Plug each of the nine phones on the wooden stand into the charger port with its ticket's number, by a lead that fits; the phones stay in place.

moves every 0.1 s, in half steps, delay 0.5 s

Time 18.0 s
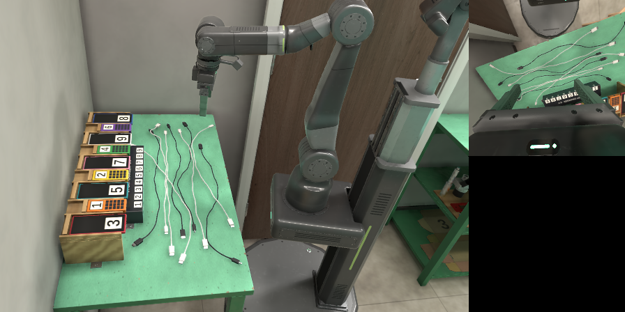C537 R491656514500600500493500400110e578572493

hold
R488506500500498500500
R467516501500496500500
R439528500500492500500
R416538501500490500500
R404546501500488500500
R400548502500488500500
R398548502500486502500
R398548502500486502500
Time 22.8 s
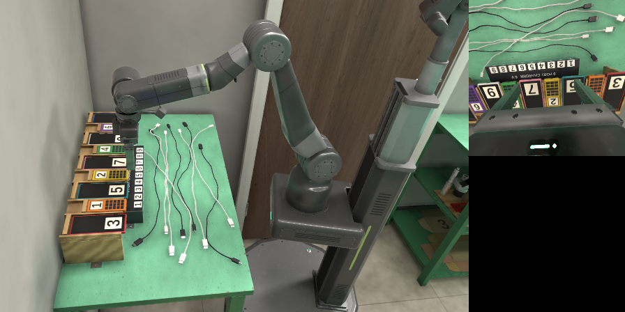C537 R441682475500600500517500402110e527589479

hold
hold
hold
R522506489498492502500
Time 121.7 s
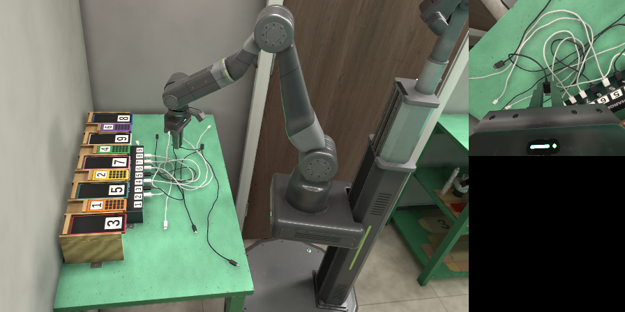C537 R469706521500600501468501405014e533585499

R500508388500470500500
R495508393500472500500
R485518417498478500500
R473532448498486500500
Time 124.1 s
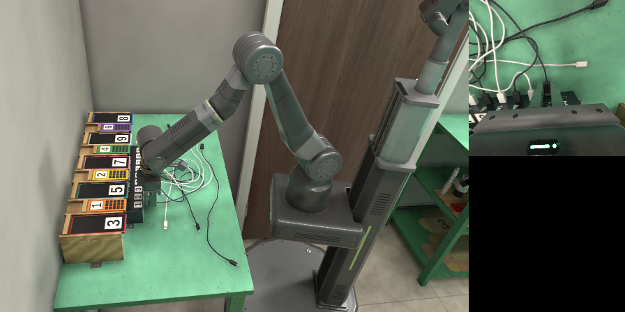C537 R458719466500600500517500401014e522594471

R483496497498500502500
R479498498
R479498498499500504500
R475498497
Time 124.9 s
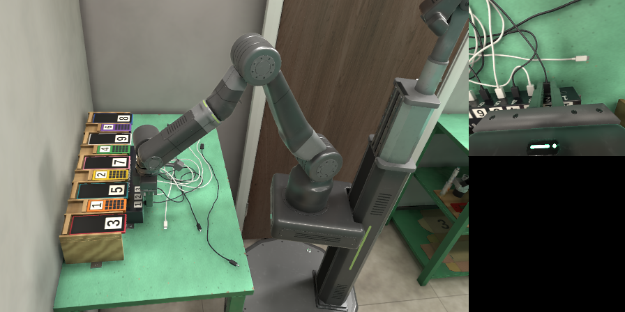C537 R455719465500600500517500401014e521595471

hold
hold
hold
hold
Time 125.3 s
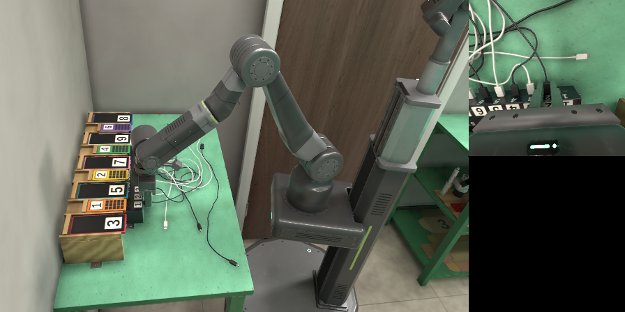C537 R454719465500600500517500402014e520596470

hold
hold
hold
hold
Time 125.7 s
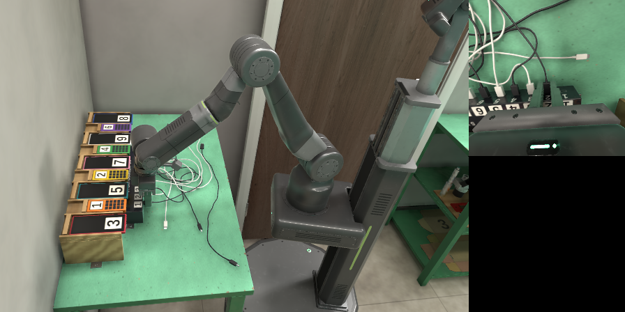C537 R454719465501600500517500402013e520596470

hold
hold
R485498499499500506500
R498498500498500502511
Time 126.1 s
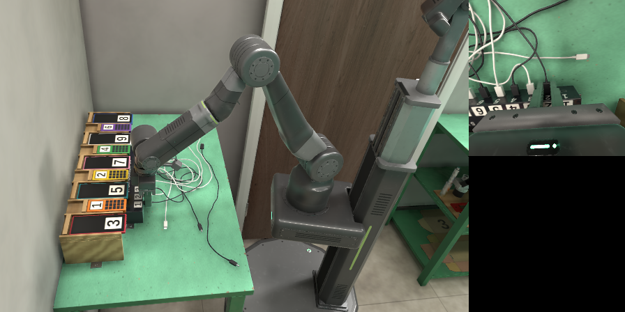C537 R454719465501600500517500402013e519596470

R500498500
hold
hold
hold
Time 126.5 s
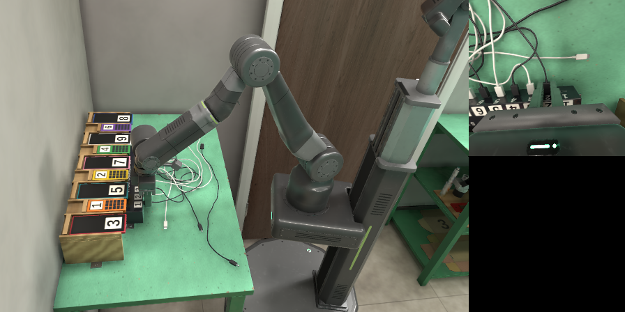C537 R454719465501600500517500402013e519596470

hold
R502498502
hold
hold
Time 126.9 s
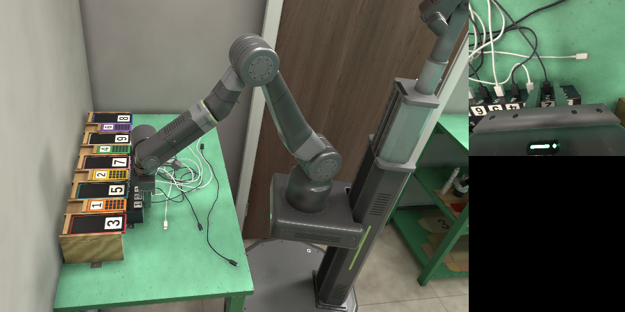C537 R454719465500600500517500402024e520595471

R511474504500502500500
R523454514500506500500
R536456546500524500500
R543472579500544500500
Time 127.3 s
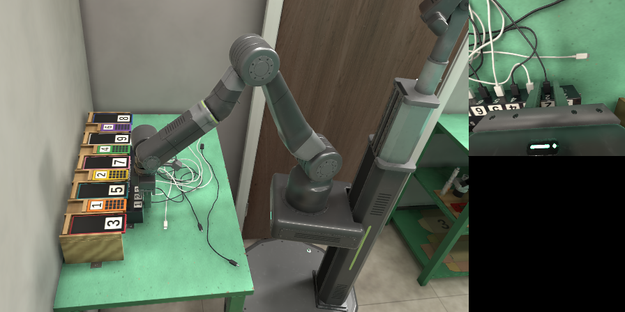C537 R454719465500600500517500402024e520595471

R545484599500556500500
R545492609500562498500
R545496611500562498500
R545498611502562500500
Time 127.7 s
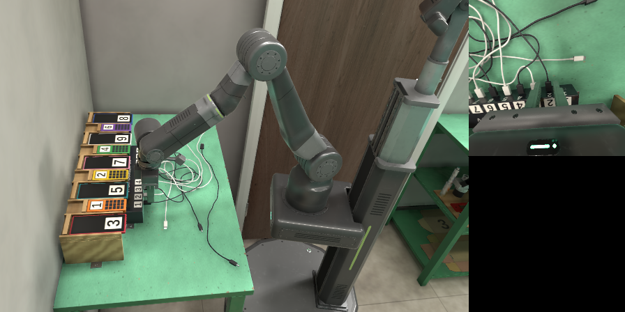C537 R457713467500600500513500401024e524592472

R547496611502562500500
R547496611502562500500
R545496611502562500500
R545498611502562500500
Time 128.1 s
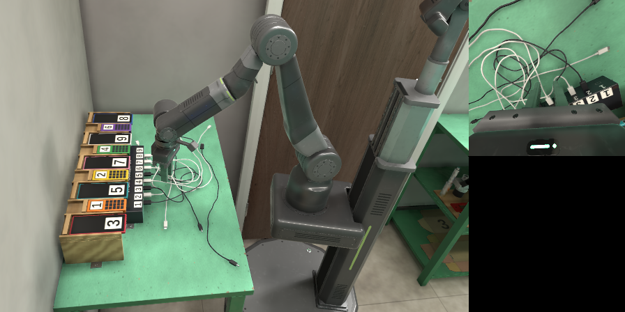C537 R466710489500600499470499404024e531586482

R545498611500562500500
R545500609500562500500
R542514604502562500500
R537532592502558500500
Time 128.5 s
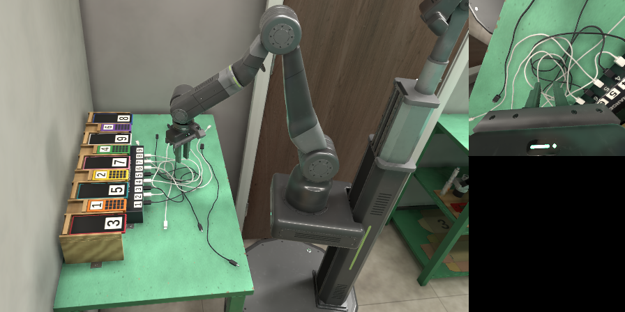C537 R476709514500600500430500428024e536583493

R526540566502544500500
R516536538502526500500
R507522515502512500500
hold
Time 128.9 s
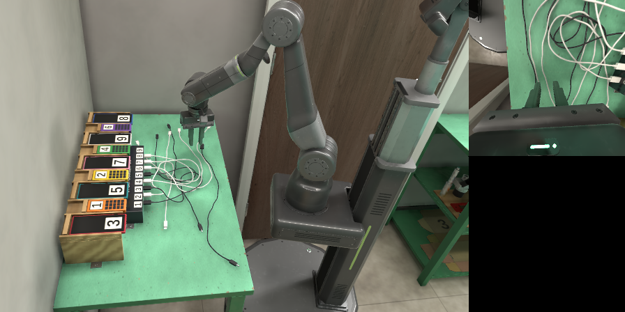C537 R486709538500600499405499469024e539582504

hold
hold
hold
hold
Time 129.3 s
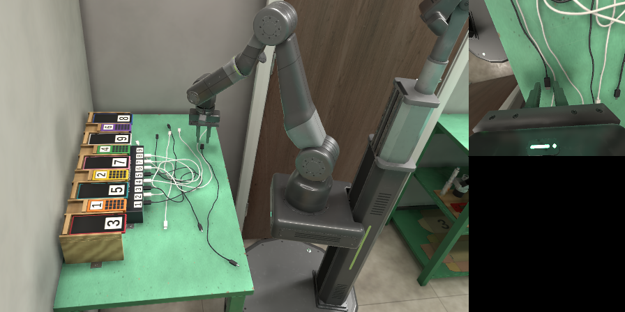C537 R491717550500600500400500497024e535586513

hold
R502498498
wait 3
R500512498
R500524498
R500528500
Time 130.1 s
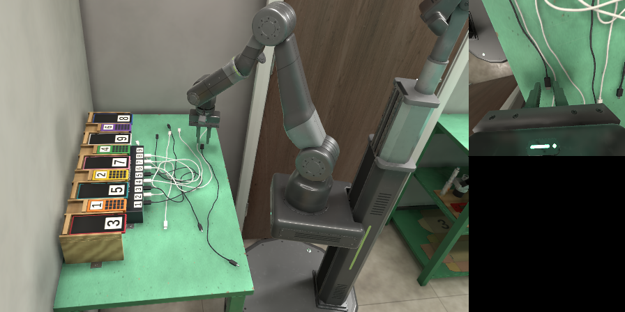C537 R491718550500600500400500497024e535586514

R500524500500502500500
R502514500
hold
hold
R502500500500500500476
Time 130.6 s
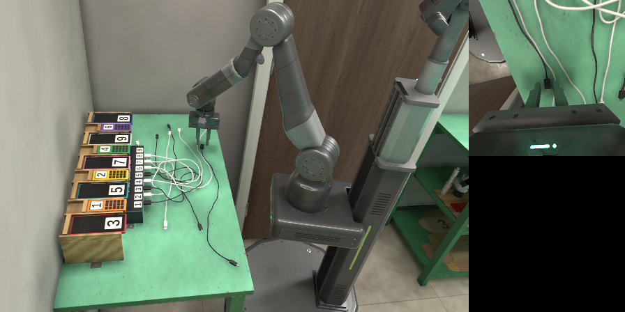C537 R490720550500600500400500497024e533587514

hold
hold
hold
hold
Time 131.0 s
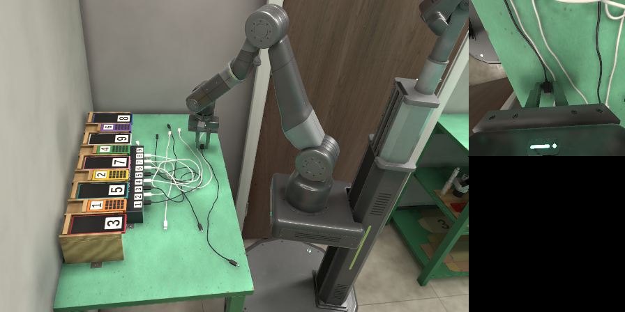C537 R490724550500600500400500498025e530589515

hold
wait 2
R502474498500496500500
R502446498500490500500
R501418494500474500500
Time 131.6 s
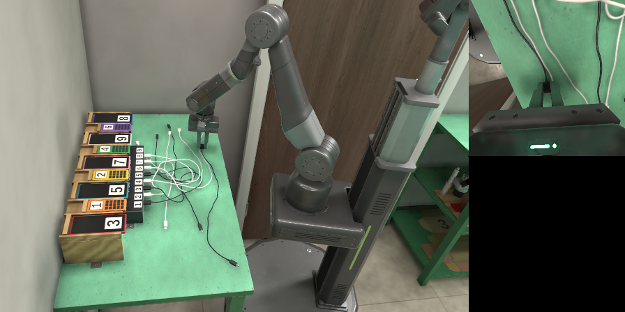C537 R490724550500600500400500498014e530589515

R497406484500456500500
R490428449500444500500
R482464414500442500500
R478490392500444500500
R477502386500446500500
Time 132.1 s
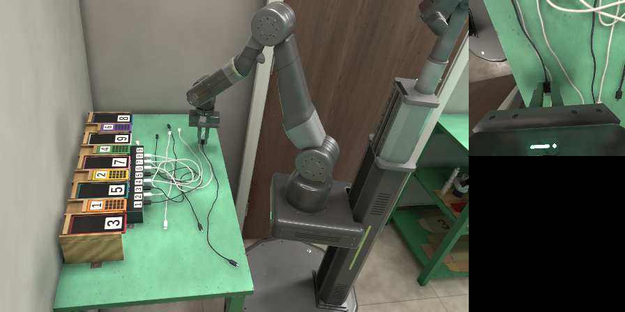C537 R490716550500600500400500492014e534586514

R476506384498448500500
R475508385498448500500
R475508385498446500500
R475508385498446500500
